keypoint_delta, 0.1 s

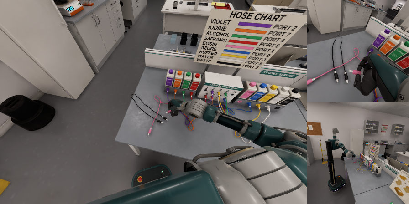R 103 609 333, -28 96 -8, -21 2 98, 2, tips 16 35 106, 19 57 107, 6 45 62, -10 43 56, -22 41 51. Base. Head -15 56. Camera 1515, 0 83 56, 100 0 0

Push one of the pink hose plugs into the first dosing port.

R511494502500501523511501515t502514492i502486492m500500500r500500500l501499501 B500500500
